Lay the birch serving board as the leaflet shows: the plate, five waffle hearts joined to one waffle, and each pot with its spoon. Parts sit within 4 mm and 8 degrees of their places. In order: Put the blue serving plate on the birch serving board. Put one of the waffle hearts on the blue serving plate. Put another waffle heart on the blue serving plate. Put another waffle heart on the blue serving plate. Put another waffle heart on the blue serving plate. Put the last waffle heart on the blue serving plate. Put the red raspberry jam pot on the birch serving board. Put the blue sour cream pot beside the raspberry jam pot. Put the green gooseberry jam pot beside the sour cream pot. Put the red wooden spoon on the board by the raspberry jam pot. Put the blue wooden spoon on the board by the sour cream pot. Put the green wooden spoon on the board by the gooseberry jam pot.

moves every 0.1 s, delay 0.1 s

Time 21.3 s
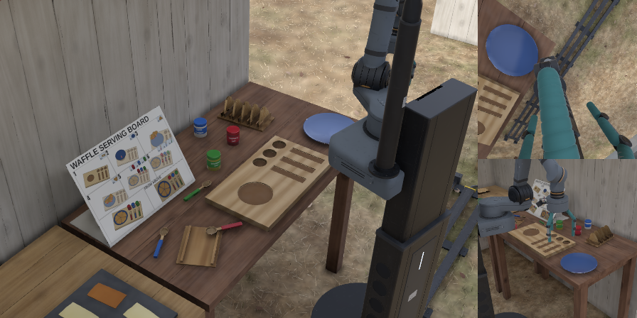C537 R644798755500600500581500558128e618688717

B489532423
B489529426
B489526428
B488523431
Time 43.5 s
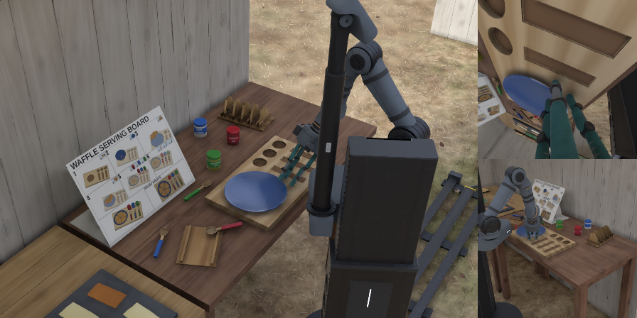C537 R545854690450584477576555535038e599737694

hold
R502486501
R503472505499501501500
R500472524496507504500
R497481545493513508540
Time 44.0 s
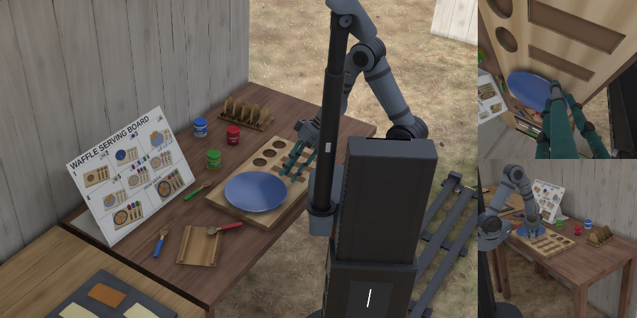C537 R546846691449583477576556533038e604731694

R495489560491517512540
R495494566491519513540
R496496567492520514540
R496497568493521515540
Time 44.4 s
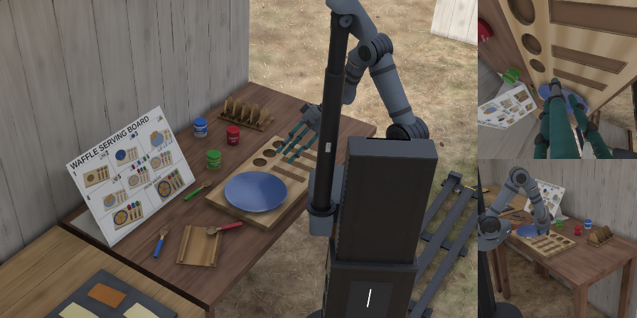C537 R544842717431570482570571506054e610739709

R495498569495521516540
R496498569496521516538
R496499569497521516500
R496500569498521516500
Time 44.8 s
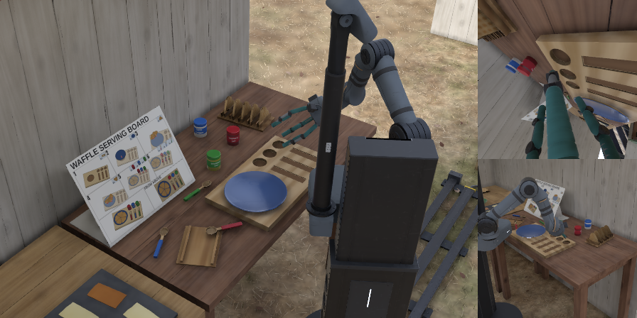C537 R542841745414551499551584482090e616752722

R496502570499522516500
R497503569501522516500
R497504565502520515500
R498505559503518514500e495540513
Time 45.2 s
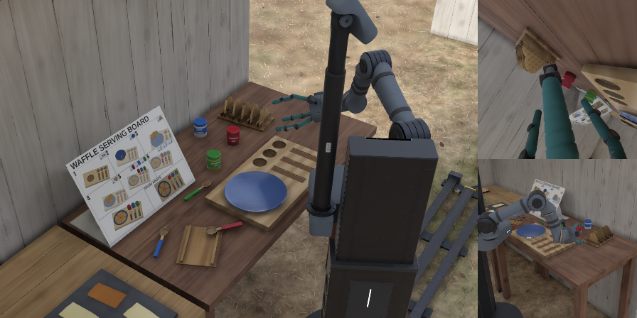C537 R540842774408530525522593469105e616769732

R499506546502515511500
R499505531502512507500
R499503517
R499501506501503501500
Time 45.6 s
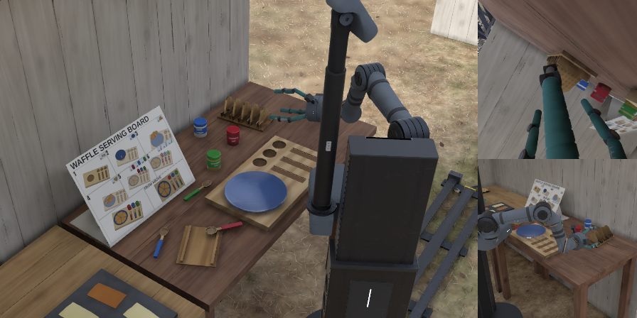C537 R540844792411517542503595469105e614779735

hold
hold
R488507501
R477513502499501499500
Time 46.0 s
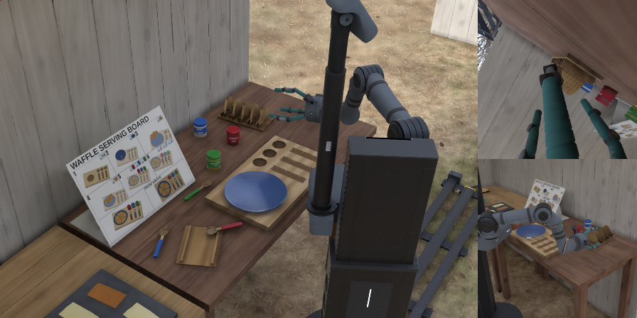C537 R540844793411516544502595470105e612781735

R473512505
R478507508
R490505506
R501505504500501500483
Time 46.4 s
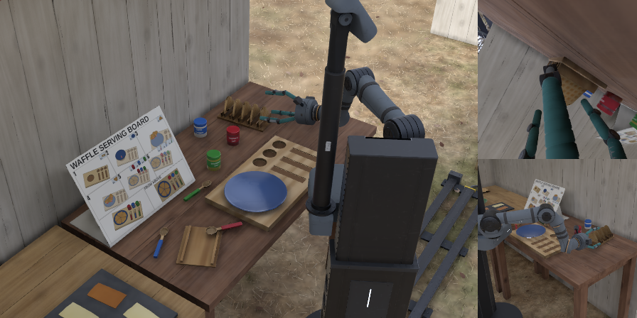C537 R529849795412517543503595469105e605784737

R506504503
R504504502
hold
R500501501
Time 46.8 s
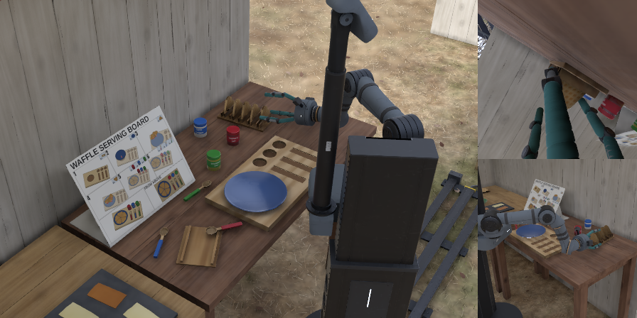C537 R531850796412517544502595469088e606786737

hold
R501500500500500500494
hold
hold
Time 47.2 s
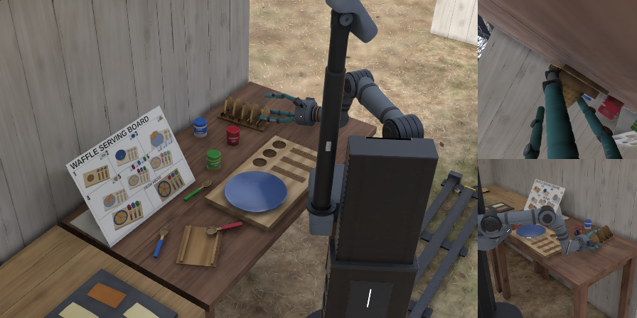C537 R531850796412517544502595469087e606786737

hold
hold
hold
hold
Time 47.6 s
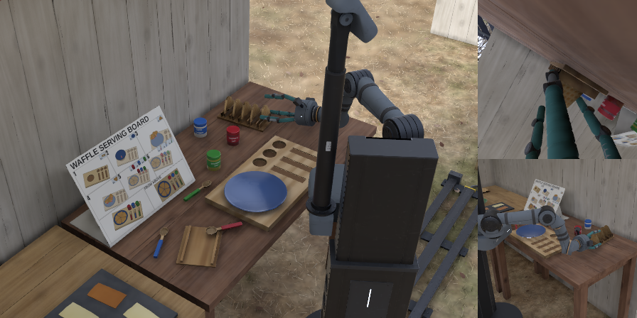C537 R531851796412517544503595469083e606786737

hold
R500487500
R499474498500499500500
R496470486499494499500
R493473471498488499500
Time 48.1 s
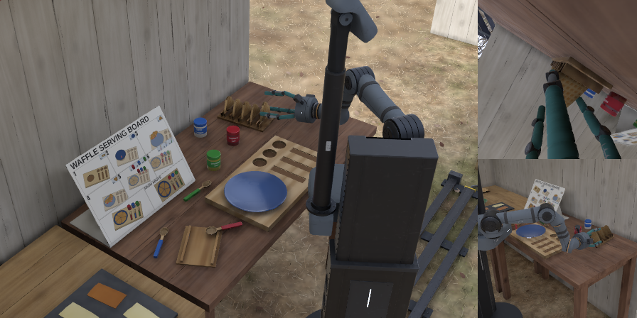C537 R531843795411517543503595469083e607778736

R489476455496482498500
R486481441495476496500
R484486434496472493500
R484492432497471491500
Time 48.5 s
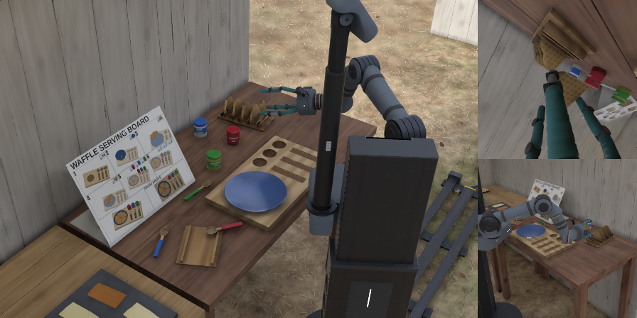C537 R526834775404524516517593466083e608766732

R484496431499471488500
R485498430501470485500
R485500430503469483500
R486503431506469481500
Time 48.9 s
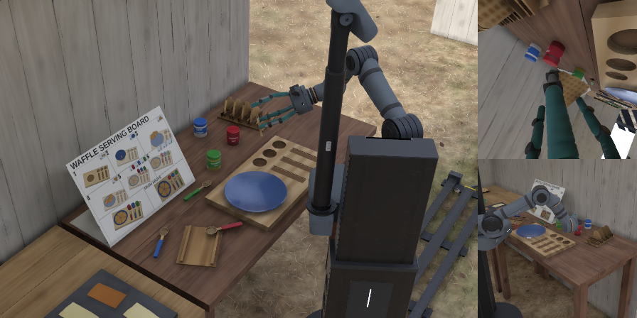C537 R520832746412542477546586479083e600755727

R487505432510469480500e463477476
R487505433513468480500
R488507433516468480500
R488509435519469481500
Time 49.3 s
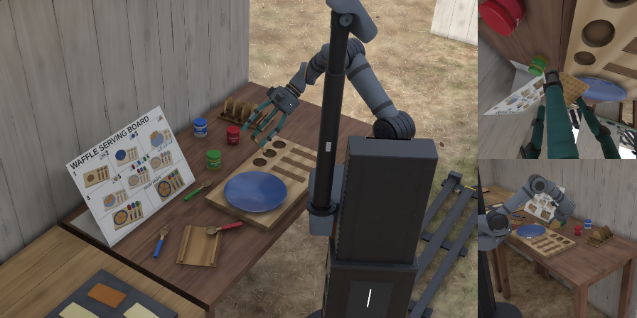C537 R515834717444569454570569519083e584745715

R488511436522469482500
R488511436524469484500
R487514438526470487500
R487516440528471490500
